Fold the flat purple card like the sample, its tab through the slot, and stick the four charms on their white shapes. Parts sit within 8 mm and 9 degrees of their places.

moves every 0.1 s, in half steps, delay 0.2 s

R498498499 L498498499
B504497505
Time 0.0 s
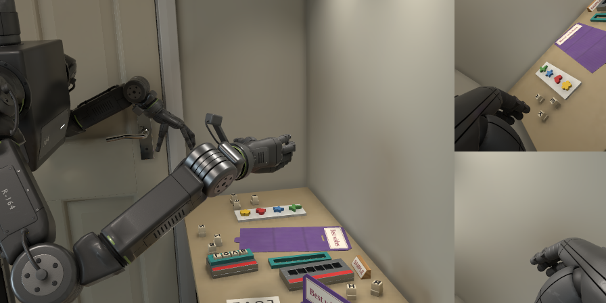C516 R515566493501508600600501499081t513490603i518589604m503590605r489590602l476588586e430595420 L458602611500600500400500496081t513510603i518411604m503410605r489410602l476412586e365585611

B513490517
B526481532
B537473545
B544468554
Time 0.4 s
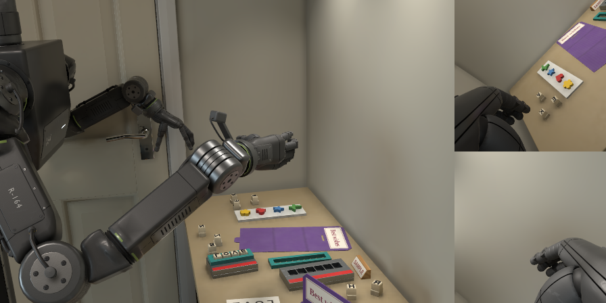C516 R518565496497508600600501503081t513490603i518589604m503590605r489590602l476588586e434595420 L457602612500600499400500493081t513510603i518411604m503410605r489410602l476412586e365585610

B546467557
B544469554
B536474545
B525481531
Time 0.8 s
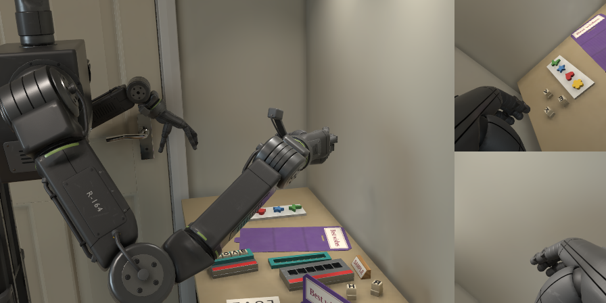C516 R542567506480508598598502520081t513490603i518589604m503590605r489590602l476588586e472595418 L461602610499600500403499475081t513510603i518411604m503410605r489410602l476412586e369585592

B512491515
hold
hold
hold
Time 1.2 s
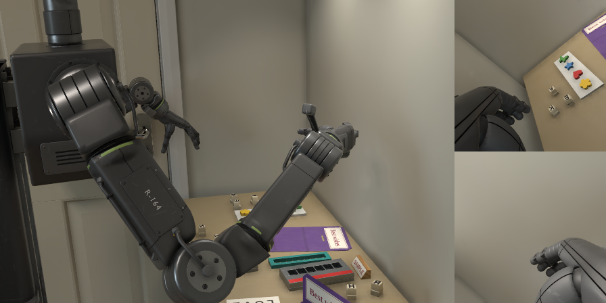C516 R548566511474508596597501526081t513490603i518589604m503590605r489590602l476588586e484595419 L461602610500600500405500470081t513510603i518411604m503410605r489410602l476412586e371585586

R503502500
hold
hold
hold
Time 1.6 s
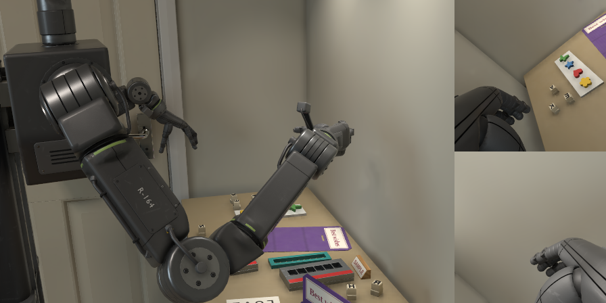C516 R547566512475508596597501525081t513490603i518589604m503590605r489590602l476588586e484595419 L461602611500600500405500470081t513510603i518411604m503410605r489410602l476412586e371585587

hold
hold
hold
hold
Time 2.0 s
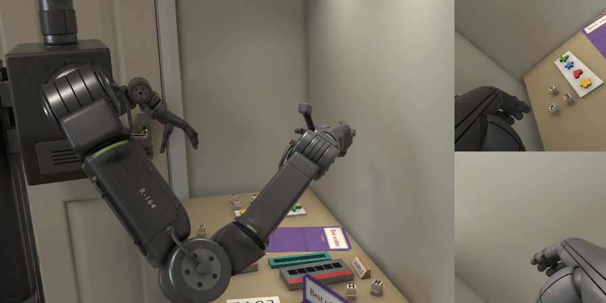C516 R547566511475508596597501525081t513490603i518589604m503590605r489590602l476588586e484595419 L460602611500600500405500470081t513510603i518411604m503410605r489410602l476412586e371585587

R500502497 L498502499
R497512498e500512500 L497512498e500512500
R497528498e500530500 L497528498e500530500
R498546499e500546500 L498546499e500546500
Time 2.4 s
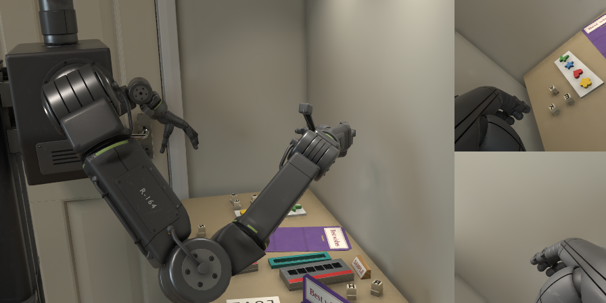C516 R547567511475508596597501525081t513490603i518589604m503590605r489590602l476588586e484595419 L461602611500600500405500470081t513510603i518411604m503410605r489410602l476412586e371585586

R498560499e497554500 L498560499e500554497
R498562499e497556500 L500560500e500556497
R498558499e497556500 L498558499e500556497
R498552499e500554500 L498552499e502554501
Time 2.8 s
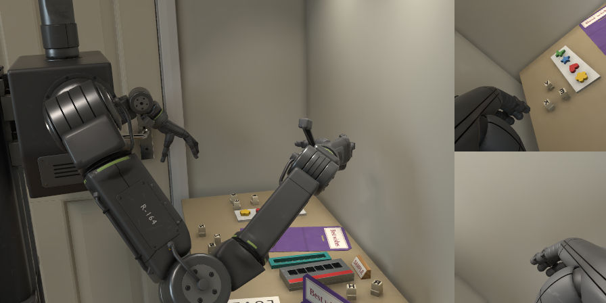C516 R547576511475508596597501525081t513490603i518589604m503590605r489590602l476588586e483604419 L461612611500600500405500470081t513510603i518411604m503410605r489410602l476412586e371593586

R500552497e502554501 L498552499e500554500
R500550497e500552500 L500550497e502552501
R500542497e503550500 L500542497e502550504
R497526498e506538499 L500526497e502538507
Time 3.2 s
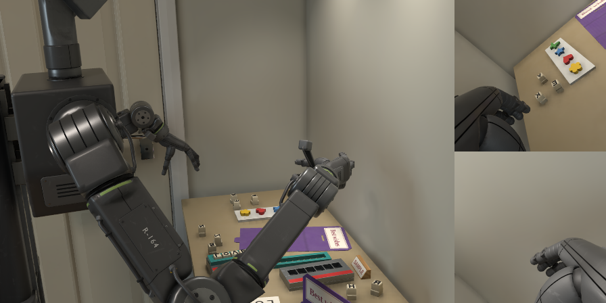C516 R547585511475508596597501525081t513490603i518589604m503590605r489590602l476588586e483611419 L461620611500600500405500470081t513510603i518411604m503410605r489410602l476412586e371600586

hold
L498502499
R498500499
hold
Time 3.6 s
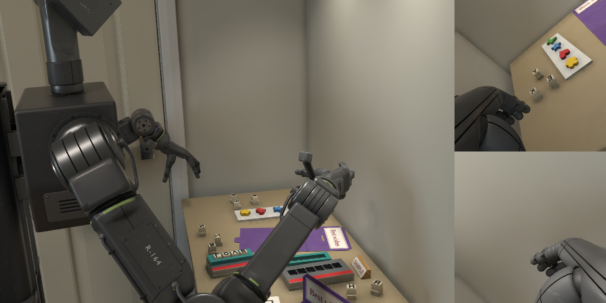C516 R547589511475508596597501525081t513490603i518589604m503590605r489590602l476588586e484618419 L461624611500600500405500470081t513510603i518411604m503410605r489410602l476412586e371607587

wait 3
Li499500500m500508500r500503501
Li497500500m500529494r500520500l501510505
Li496500500m501547476r501549484l504536503
Li496500500m502542464r502551462l506553484
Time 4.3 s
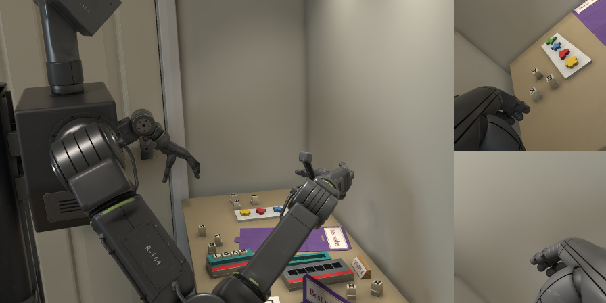C516 R547589511475508596597501525081t513490603i518589604m503590605r489590602l476588586e484618419 L461625611500600500405500470081t513510603i517411604m503421605r489416603l477414587e371607587

Lm502524467r502534457l505543462
Lr501510471l502519464
Lm500502493l500502480
Lm500500495r500500498l500499493
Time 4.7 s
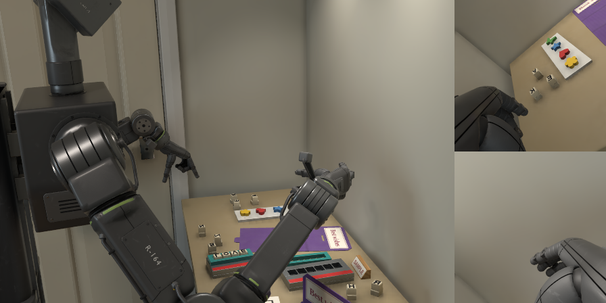C516 R547589511475508596597501525081t513490603i518589604m503590605r489590602l476588586e484618419 L461625611500600500405500470060t513510603i513412604m505463569r491467564l482468564e371607587

Lr500500498l500500496
Ri499500500m500492500r500497501 Ll501500498
Ri497500500m500471494r500480500l501490505 Ll500500499
Ri496500500m501453476r501451484l504464503 Lr500500498
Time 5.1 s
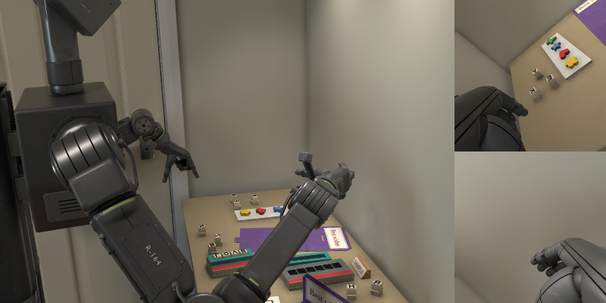C516 R547589511475508596597501525081t513490603i518589604m503588605r489590602l476588586e484618419 L461625611500600500405500470060t513511603i513412604m505463563r491467558l482467551e371607587

Ri496500500m502458464r502449462l506447484
Rm502476467r502467457l505457462
Rr501490471l502481462
Rm500498493l501497480
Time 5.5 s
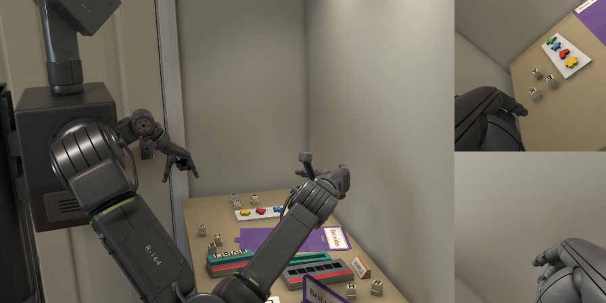C516 R547589511475508596597501525061t513490603i513588604m505538572r491534570l482535573e484618419 L461625611500600500405500470060t513511603i513412604m505463562r491467556l482467550e371607587

Rm500500495
R493498502502498501500t500503501i500496501r500500496l500500497 L500498497t500496501i500504501
R479494511505492504500t500504501i500495501 L505500491500502500500t500492501i500509498e500492510
R455488526510484507500t500504501i500495500l500501498 L515500481498504499500t500489497i500512492e501484518
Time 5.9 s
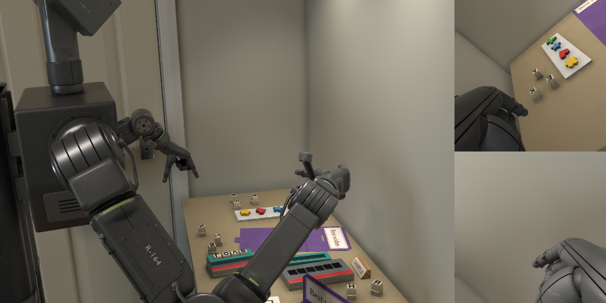C516 R547589511475508596597501525060t513490603i513587604m505537564r491533559l482532553e484618419 L461625611500600500405500470060t513511603i513413604m505463562r491467556l482467550e371607587

R420476545519470517500t500505501i500498499 L527502468498508499500t500488491i500510489e503472532
R393464557528458529500t500506498i500501498 L537504455496510499500t500488487i500509488e509462545
R381448560539452545500t500505497 L543506445496512499500t500491489i500503494e513450555
R387434554546450558500t500505495 L546506440494514498500t499496494i500504496e519446560
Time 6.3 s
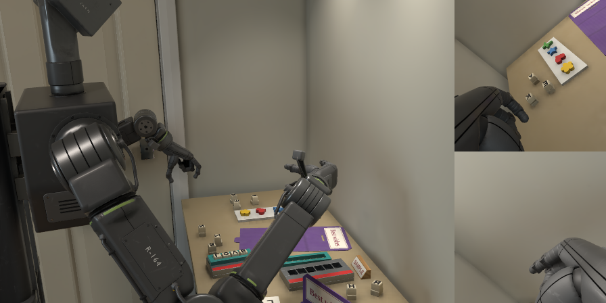C516 R538587516464499593593505536050t513495605i513578607m505537562r491533556l482533550e483619420 L464625607500600499404500473038t513496599i513427597m505463562r491467556l482467550e371605589

R406424544549452573500t500504494i500497494 L546506437495514496500t500498499i500500499e529460550
R428424535551454585500t500505494i500496494 L544508436495514496500t500493500i501508497m500500499r500499498l501500499
R454428527546458594500t500505493i500496494 L543508435498514496500t500499500i500501500m500501500r500499500l501500500
R476434522543462599500t500506493i500497494 L543506432498516496500t500494498i501507498m500500499r500500499l500500499
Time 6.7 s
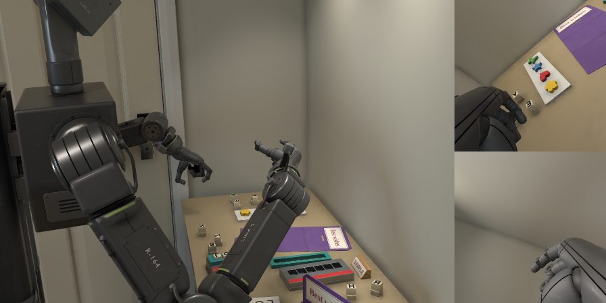C516 R520575525447461575574522564042t513502599i513577603m505537562r491533556l482533550e480624429 L472626598500600497402500480030t513490591i513432592m505463562r491467556l482467550e375597599

R498446519537464602500t500505495i500496494e494508534 L541506431498516496500t500502499i499497501m500500501r500500501l500500501
R515460519532464606500t500505497i500496494e503500522 L541506431498516496500l500500501
R531476522528466608500t500505499i500496496e511496516 L538506431499516494500l501500500
R541488522523466608500i500495498e515494514 L537506430501516496500t500502500i500498500
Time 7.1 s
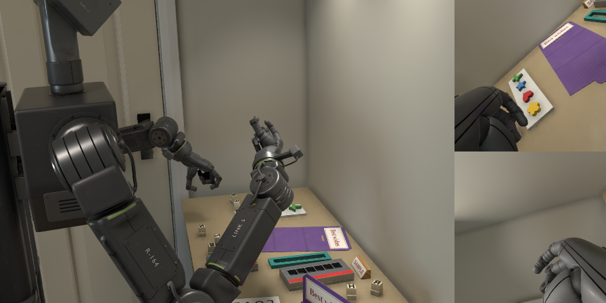C516 R517562529474416548533539586032t513510591i513571594m505537562r491533556l482533550e477627439 L480628585502600495401501490026t513487590i513434591m505463562r491466556l482467550e385597604

R549504525520468609500t500506499i500495499e525488504 L535508428501518496500
R554516529517470609500i500495500 L533508427502518494500
R558532532514472609500i500495500 L532510426500518493500
R560544534511474610500i501495500 L530510425500518493500e548532487
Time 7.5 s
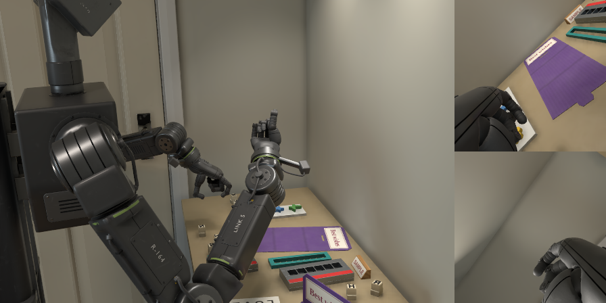C516 R526561533518409537495537593024t513515591i513566591m505537562r491533556l482533550e479626441 L486629575503600496400503498028t513489591i513432591m505463563r491466556l483467550e391601604

R559556535509476610500i501495500 L527510425502518494500e550524491
R556566536506478610500t500498501i500495500 L525512426502518494500
R552578535503482611500t500496501i500495500 L522514426502518494500
R547586531501486610500t500496500i501495500 L520516425503520492500
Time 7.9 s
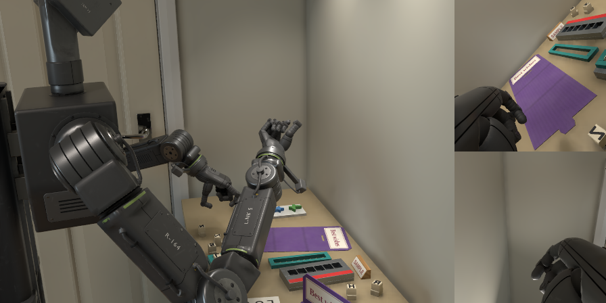C516 R539571540569439539460513591018t513517590i514559592m505537562r491533556l482533550e492616436 L492632561507600497401507510028t513489590i513432591m505463563r491466556l483467550e402608601

R541592529499488610500i501495500 L517516425503520492500
R533598526499492610500i501495500 L516520427505520494500
R527600521496496610500i500495500 L514524430505518494500
R521604516494500612500t500499500i500495500 L510528437505516494500
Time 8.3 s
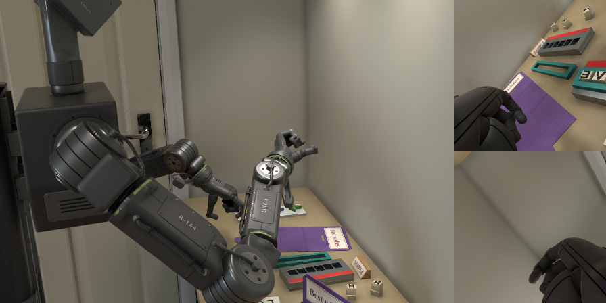C516 R547588546589492545455483588019t513513590i515553592m505537562r491533556l482533550e502607435 L495635549510599498403511522028t513489590i513432591m505463563r491466556l483467550e409615595

R513602510493504611500i500495500 L507526455502512494500
R505602504490508611500i501495500 L504522472501508496500
R498598496487512611500i501495500
R491594488484516612500i501495499 L499506494
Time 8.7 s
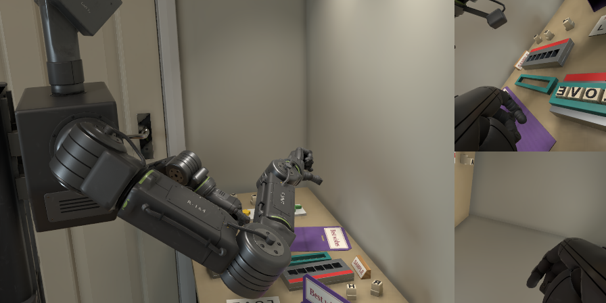C516 R550605548579543543471464589017t513513590i515548592m505537562r491533556l482533550e507600436 L497639541513599499405513529028t513489590i513432591m505463563r491466556l483467550e411619591

R487588480483522611500t500504500i500497498
R484580475479524610500t499500500i500499500
R479572471476528610500t500504500i500499500
R479568469475528607500t501504500
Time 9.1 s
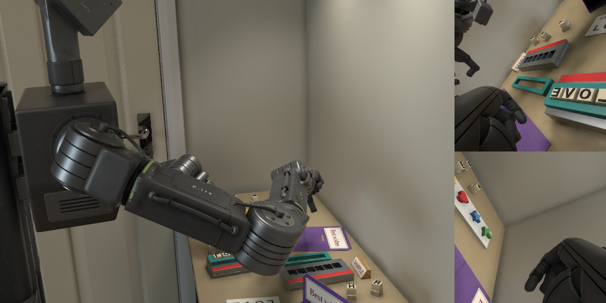C516 R548625545533590528510467594013t513515590i516543591m505537562r491533555l482533550e513590439 L498640540514599499406513530028t513489590i513432591m505463563r491466556l483467550e411619590

R485572471476526603500t501503500
R491574475479522590500t501505500i500499500
R497572485486514560500t501505500
R498562493
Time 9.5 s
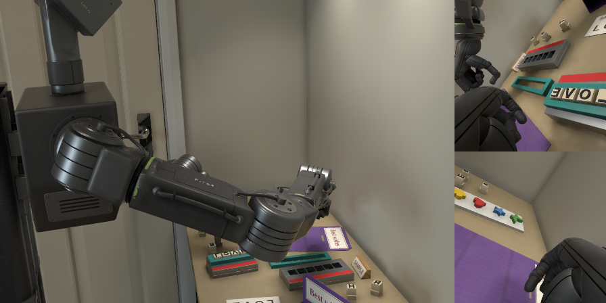C516 R544638540479597513537495593009t514518591i516543591m505537562r491533555l482533550e513589446 L498640540514599499406513530028t513489590i513432591m505463563r491466556l483467550e411619590

R497538498t500505500
Rt500505500
Rt500505500
R498500499t500505500
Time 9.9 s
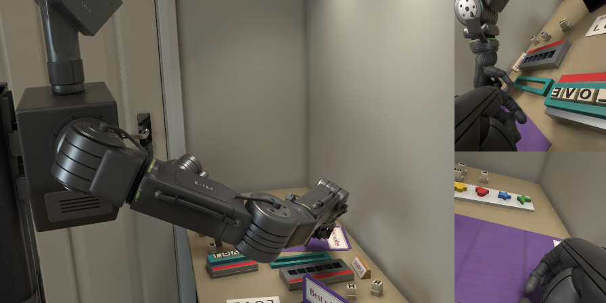C516 R543646539466593511539503592002t514525591i516542591m505537562r491533555l482533550e511593450 L498640540514599499406513530028t513489590i513432591m505463563r491466556l483467550e411619590

Rt500506500
Rt500506500
Rt500505500 Le494516478
Rt500505500 Le482536445
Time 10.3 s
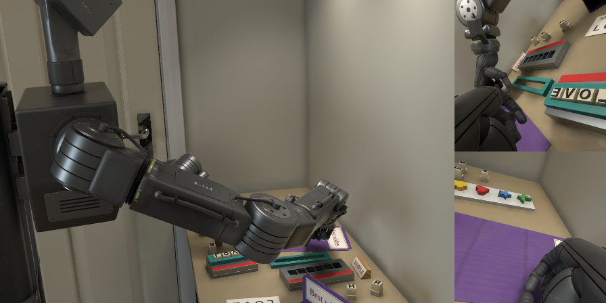C516 R543646539467594511539503592000t514531591i516542591m505537562r491533555l482533550e511593450 L498640540514599499406513530028t513489590i513432591m505463563r491466556l483467550e411619590

Rt500503498i500497498 Le473552414
Rt501503498i501496498m500500497r500500497l500500498 Le473556394
Ri501497498 Le476552383
Le483544381
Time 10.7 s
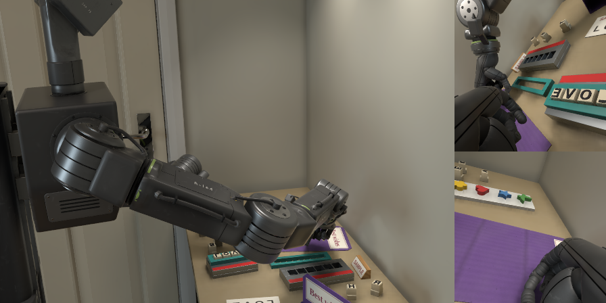C516 R543646539467594511539503592000t514534591i516543591m505537562r491533555l482533550e511593450 L498640540514599499406514530028t513489590i513432591m505463563r491466556l483467550e408624583

Rm500500497r500501498l501500498
Le497514452
Rl500501498
Rr500501499
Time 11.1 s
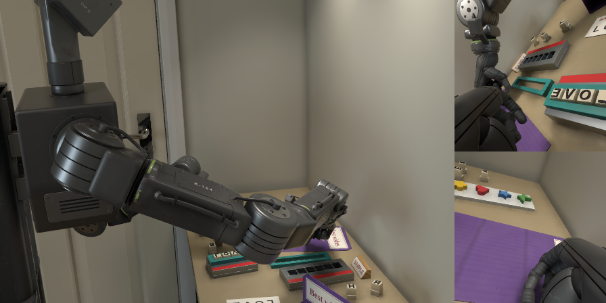C516 R543646539467594511539503592000t515533591i517542591m505537558r491534552l482533547e511593450 L498640540514599499406513530028t513489590i513432591m505463563r491466556l483467550e405632563

Rt500502499i500498499
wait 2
R498504499
R499512502
R499520502
R499524502500502500500t500501499
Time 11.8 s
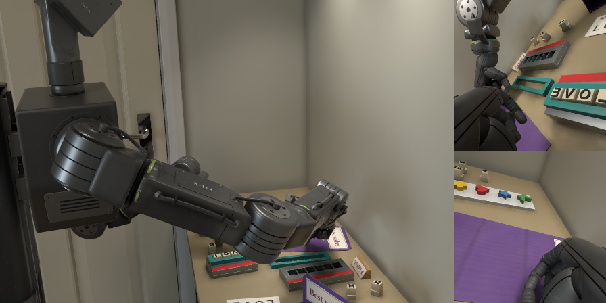C516 R543647539467594511539503592000t514533591i516542591m505537557r492535551l482534546e511593450 L498640540514599499406513530028t513489590i513432591m505463563r491466556l483467550e405632562

R499524502
R498522499
R496514499
R490508500t501504498i501497498
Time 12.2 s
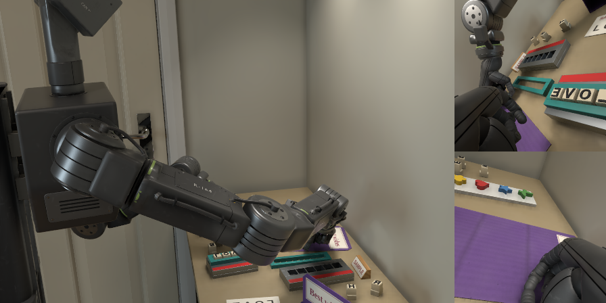C516 R543650540467594511540503592000t514533591i516542591m505537557r492535551l482534546e510594451 L498640540514599499406513530028t513489590i513432591m505463563r491466556l483467550e405632562

R483506499t502513493i503489492 L500500500
R476506502t504521486i505482484m500500499r500500499
R472506501t504523483i505480481m500500498r500500498l500500498
R470506500i505480483m500500498
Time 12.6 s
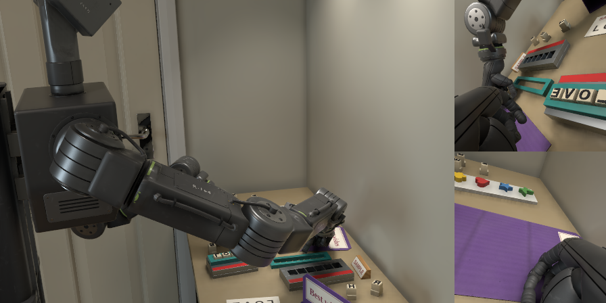C516 R542652540467594512540503591000t515533589i517542591m505537557r492535551l482534546e510595452 L498640540514599499406513530028t513489590i513432591m505463563r491466556l483467550e405632562

R471506498m500500498r500501498l500501498
R470506500m500500498r500501498
R474506500i505480482l500501499
R477508500m500501498
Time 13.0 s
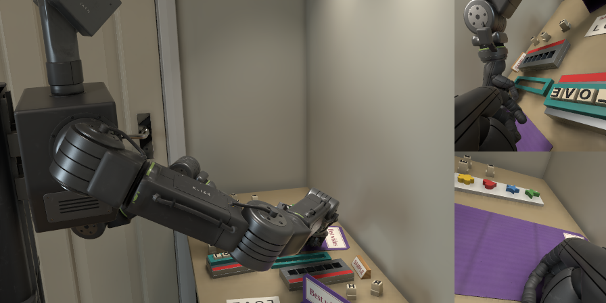C516 R538651540467594512540503591000t514534590i516542590m505537555r492535549l481535544e510596449 L498640540514599499406513530028t513489590i513432591m505463563r491466556l483467550e405632562

R486510499r500501499
R491514498t504521484i505481483r500501499l500500499
R494514498t503517488i504485487m500501498r500501498l500501498
Rt502512492i503489492
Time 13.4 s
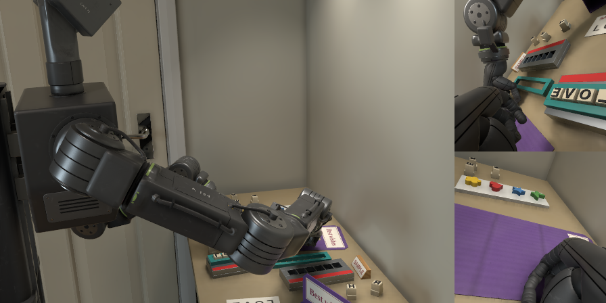C516 R535651540467594512540503591000t514534589i516542590m505538552r492536547l481535543e510596448 L498640540514599499406513530028t513489590i513432591m505463563r491466556l483467550e405632562

Rt501507495i502493495m500501498r500501498
Rt501502499i501498499m500501498l500501499
Rt500499500i500500501m500499500r499500500l501500500
Rm500499503r500499502l501499502
R494506498t501507497i502494497m500498505r500498504l501498504
R494496498t503515490i504487490
R502482501499502502500t504520485i505483485m500500502r500500501l500499501
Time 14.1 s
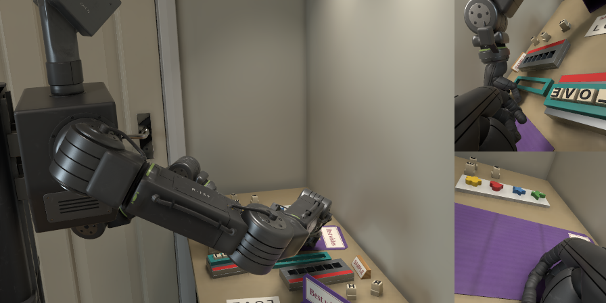C516 R535652540467594512540503591000t515533588i517542589m505538552r492536546l482536542e510597448 L498640540514599499406513530028t513489590i513432591m505463563r491466556l483467550e405632562

R521470516497510500500t504519485i505484485m500501499r500501499l500500499e511476521
R541464532496518499500t503515489i504487489m500500498r500501498e513468543
R554474544494526498500t502510493i503491493m500500498r500501498l500501498
R561488549494530498500t501505496i501495496m500500498r500501498
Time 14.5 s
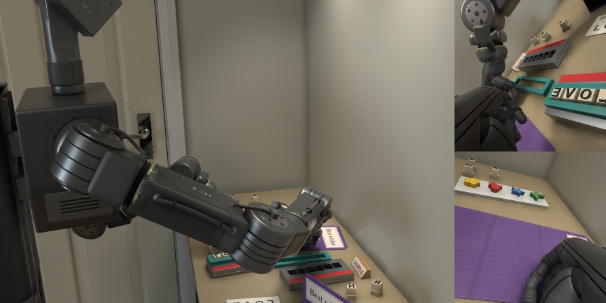C516 R537649542467594511543504590000t515534588i516542589m505538554r492536548l482535544e511594450 L498640540514599499406513530028t513489590i513432591m505463563r491466556l483467550e405632562

R564500552496532495500t500500499i501500500m500500498l500501498
R561508549498530493500t500498500i501502501m500501499l500500499
R549520541499526492500t500498501m500500502r500499501l501499501
R535526527499518492500m500500504r500499503l501499503
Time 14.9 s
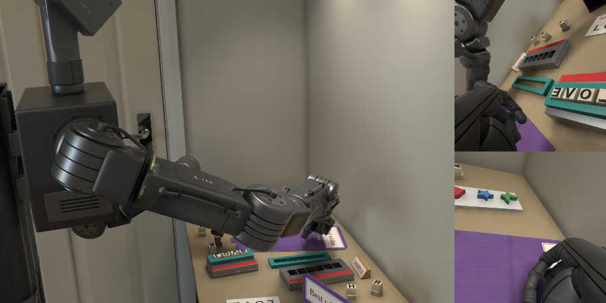C516 R547647550470594514557506582000t515533588i518542589m505538551r492537546l481536542e510590464 L498640540514599499406513530028t513489590i513432591m505463563r491466556l483467550e405632562

R519526515t501507497i500493496m500499505r500498504l501499504
R506522505t500500502i499501502m500499509r500498508l500498507
R494514501501502498500t500500502
R487506497t499501502i499502502l500499504
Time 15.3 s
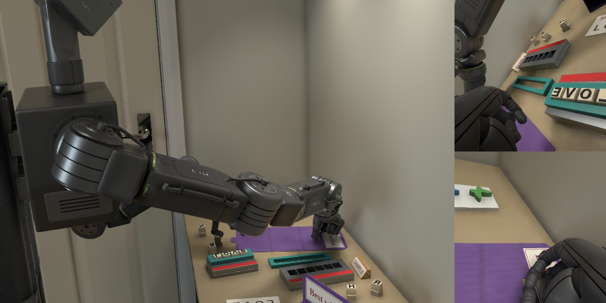C516 R554651555474595516565505576000t515533588i517542589m505537556r492535549l482534545e507590472 L498640540514599499406513530028t513489590i513432591m505463563r491466556l483467550e405632562

R478506499t500501502
R476508499t500501501
R472508501t501502498i500497498
R470508500t503511492i503489492m500500498r500500498l500501498
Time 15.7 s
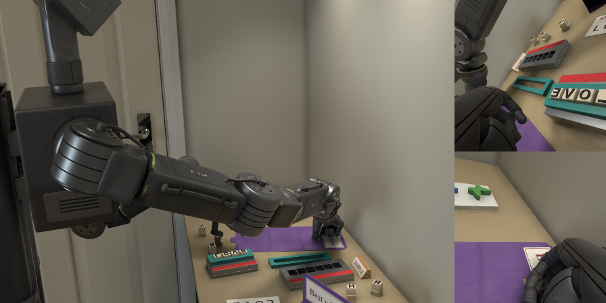C516 R552652555475595517566504575000t514535589i516544590m505537562r492534555l482533550e507591470 L498640540514599499406513530028t513489590i513432591m505463563r491466556l483467550e405632562

R473508499t505519485i505482485m500500497l501500498
R478502499t505520485i505482485r500500497l501500498
R488492499i505481486m500500497l501500498
R489482491499496502500r500500498
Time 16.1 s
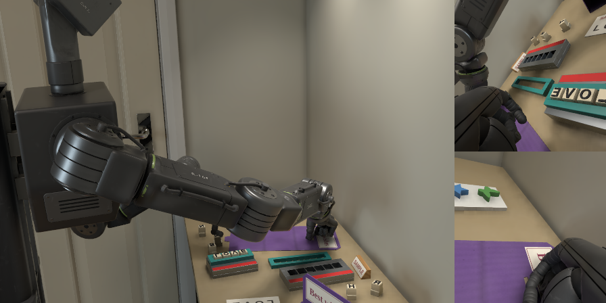C516 R549652556475595517566504575000t514535588i516544589m506537561r492534554l482533548e508592468 L498640540514599499406513530028t513489590i513432591m505463563r491466556l483467550e405632562

R481472478499490504500t505521485m500500497r500500498l500500498e517488468
R470470467501480506500t505522483i505480483r500500498l500500498
R461478455502472507500m500500497r500500498
R457490451502468507500t505522482r500500498l500500498
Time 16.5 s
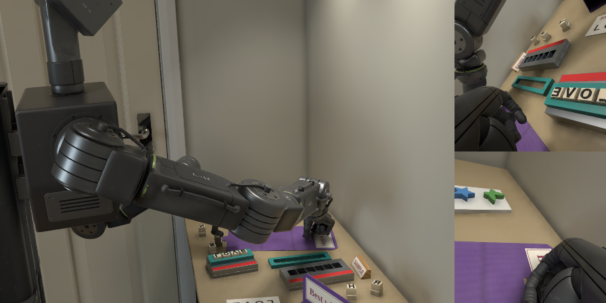C516 R547650555474595516564505576000t514535589i516543590m506537557r492534551l483533546e509591465 L498640540514599499406513530028t513489590i513432591m505463563r491466556l483467550e405632562

R455500450505466506500t505523482i505479482m500500498r500500498l500501498
R457510451506468505500m500501498r499501498
R460518457506474502500t505522482i505480482
R468524466504480501500t503514489i503487489m500500498r500501498l500501498
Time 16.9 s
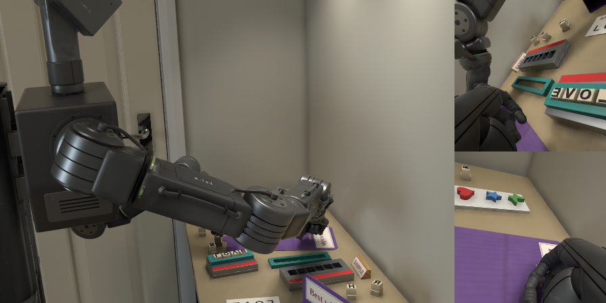C516 R539648546468594512548505587000t514536590i516543591m506537554r492534549l482534544e511593453 L498640540514599499406513530028t513489590i513432591m505463563r491466556l483467550e405632562

R480522480t502510493i502491493m500500498r500501498
R489518491t502507495i502494495r500501498
R497514498t501503497i501497498m500501498r500501498l500501498
R498514499t501500499i501500500m500501499r500501500l500501500
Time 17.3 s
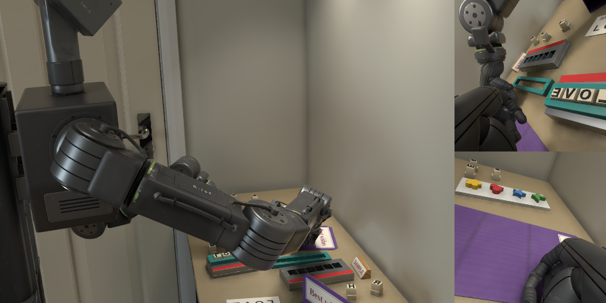C516 R535651541467594511539503592000t514536590i516543591m506537552r492535546l482535542e510596449 L498640540514599499406513530028t513489590i513432591m505463563r491466556l483467550e405632562

R498514499i501500500m500500502r500501502l500500502
Rt501502499i501499500m500499504r500500504l501499504
Rt502511493i502491494m500499505r500499504
Rt504518486i504484487m500499503r500499502
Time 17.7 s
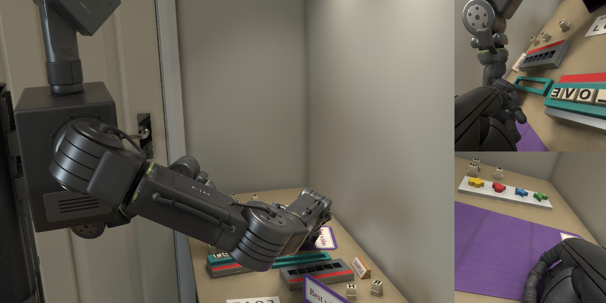C516 R535652541467594511538503592000t515535589i517543589m506538552r492536547l482535542e510596449 L497640540514599499406513530028t513489590i513432591m505463563r491466556l483467550e405632562

Rt504520484i505483485m499500500r500500499l500500499
Rt504519485i505484486m500500498
Rt504520484i505482485r499501498 L498504506500496500500
Rt504521484m500501498 L496508512500492500500
Ri505481485 L495518516497484500500
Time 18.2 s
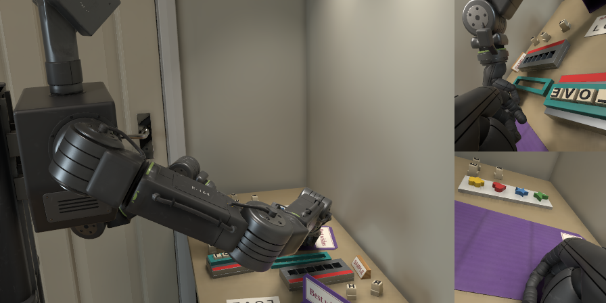C516 R535652541466594511538503592000t514535588i516543589m505537554r492535548l482535543e510596449 L498640540514599499406513530028t513489590i513432591m505463563r491466556l483467550e405632562

Rt505522484 L495526516497478500500
Ri505480484 L496532512497476500500
L497536508497476500500
Rt505523484 L499534504497482500500
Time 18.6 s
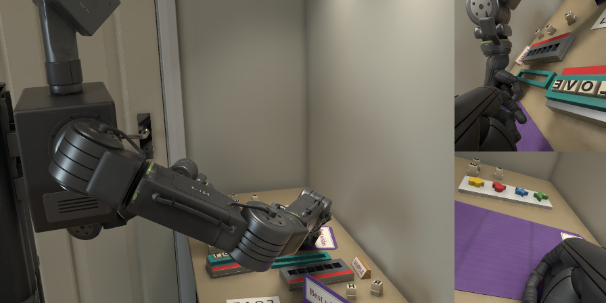C516 R535652541467594511538503592000t514535588i516543589m505538553r491536548l482535543e510596449 L497643542514599499404514523028t513489590i513432591m505463563r491466556l483467550e402632561

Ri505479484 L499528502
L500522500
Ri505479483 L500518500
Rt505524482i505479482 L506512499
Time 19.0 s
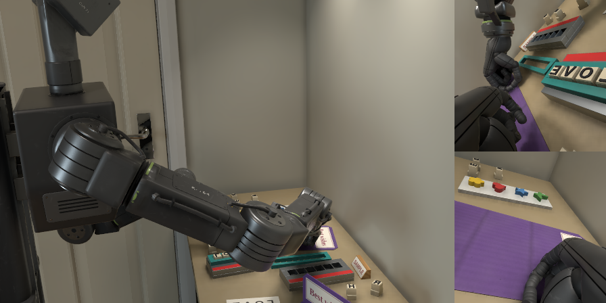C516 R535652541467594511538503592000t514535589i516543590m505538553r491536548l482535543e510596449 L497649543514599499402514511028t513489590i513432591m505463563r491466556l483467550e398632556

L510506500
L514504498
L516502499
L513498500500500497500
